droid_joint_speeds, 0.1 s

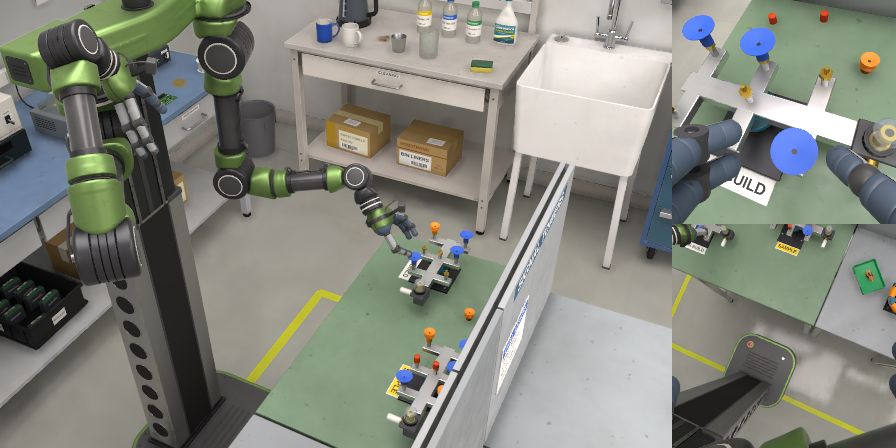R joints 47 81 143 -27 95 -6, 234 -232 1605, 32 22 -92, 47 -88 -5, 126, tips 0 -75 146, 12 74 147, -12 74 147. L joints 20 -10 108 37 -68 64, 535 334 1016, 59 32 -74, 29 -94 -17, 52, tips 0 35 146, 12 -34 147, -12 -34 147. Torso joints 812. Base. Camera 1125 -1133 2285, -39 70 -61, 88 47 -3

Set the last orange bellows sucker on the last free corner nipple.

[-0.01, 0.00, 0.00, 0.00, 0.00, 0.00, 0.00, 0.000, 0.000, 0.000, 0.000, 0.000, 0.000, 0.000, 0.000, 0.000, 0.18, 0.37, -0.13, 0.24, -0.74, 0.55, 0.59, 0.000, 0.000, 0.000, 0.000, 0.000, 0.000, 0.000, 0.000, 0.000, 0.000, 0.000, 0.000, 0.00]
